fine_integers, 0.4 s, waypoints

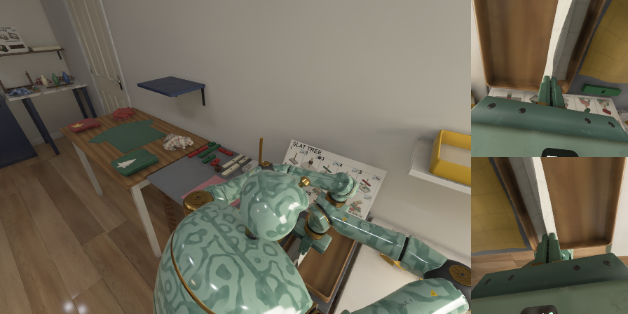R 390 -26 85, -4 14 -99, 21 -97 -14, 2. L 563 10 83, -4 14 -99, -21 97 15, 2. Base. Camera -75 -253 789, 50 67 -55, 80 -61 -1
39011,-2647,8507,-29836,-3212,342,188,56256,1014,8317,3366,-30918,-2283,186,0,0,0

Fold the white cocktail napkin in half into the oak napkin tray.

39517,-5002,6427,-28997,-3133,463,0,56755,-1348,6213,3366,-30736,-3519,0,6,-43,0
